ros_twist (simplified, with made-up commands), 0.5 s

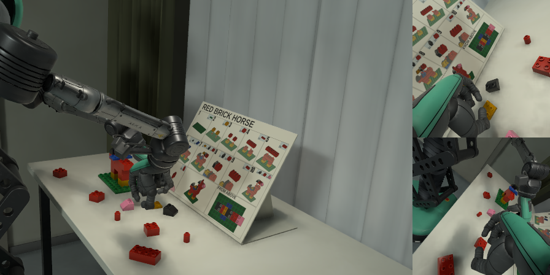R 335 -346 104, -1 1 -100, -6 100 1, 11, tips 18 29 106, 17 66 107, 6 44 74, -10 40 66, -22 39 59. L 447 -159 40, 0 0 -100, -86 51 0, 5, tips 17 -33 107, 18 -61 108, 6 -43 74, -10 -41 66, -22 -39 59. Camera -11 -1219 537, 48 83 -27, 87 -49 6

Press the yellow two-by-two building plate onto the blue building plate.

right_twist: {linear: {x: 0.000, y: 0.000, z: 0.000}, angular: {x: 0.00, y: 0.00, z: 0.00}}
right_gripper: {position: 0.011}
right_thumb: {thumb_x: 0.000, thumb_y: 0.000, thumb_z: 0.000}
right_index: {index_x: 0.000, index_y: 0.000, index_z: 0.000}
right_middle: {middle_x: 0.000, middle_y: 0.000, middle_z: 0.000}
right_ring: {ring_x: 0.000, ring_y: 0.000, ring_z: 0.000}
right_little: {little_x: 0.000, little_y: 0.000, little_z: 0.000}
left_twist: {linear: {x: 0.003, y: 0.002, z: -0.012}, angular: {x: 0.00, y: 0.00, z: 0.00}}
left_gripper: {position: 0.004}
left_thumb: {thumb_x: 0.000, thumb_y: 0.000, thumb_z: 0.000}
left_index: {index_x: 0.000, index_y: 0.000, index_z: 0.000}
left_middle: {middle_x: 0.000, middle_y: 0.000, middle_z: 0.000}
left_ring: {ring_x: 0.000, ring_y: 0.000, ring_z: 0.000}
left_little: {little_x: 0.000, little_y: 0.000, little_z: 0.000}
